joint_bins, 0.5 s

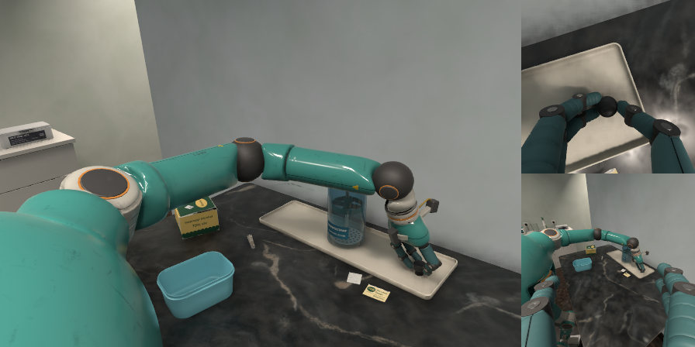R joints 64 56 26 106 128 -93 63, 430 -216 360, 1 98 -22, 100 0 2, 126, tips 0 -75 146, 12 74 147, -12 74 147. L joints 98 64 -66 85 -112 72 -36, 681 258 30, 39 5 -92, 13 -99 0, 19, tips 0 19 145, 12 -17 146, -12 -18 146. Torso joints 344. Base. Camera 217 -264 508, 22 90 -37, 96 -26 -6

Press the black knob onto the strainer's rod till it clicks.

128 128 128 128 128 128 128 255 128 128 128 128 128 128 128 128 128 130 130 129 130 130 131 127 5 128 118 122 128 137 125 128 137 124 128 128 128 128
